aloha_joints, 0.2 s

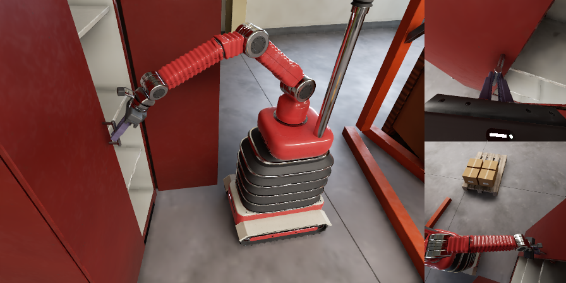R joints -17 42 67 -21 33 -148, 859 196 990, 66 -1 -75, -1 -100 0, 14. Camera 630 1076 1685, -13 -74 -66, -98 18 0
[-0.292, 0.729, 1.173, -0.371, 0.576, -2.592, 0.11]

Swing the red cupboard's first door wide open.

[-0.294, 0.723, 1.185, -0.375, 0.570, -2.584, 0.00]
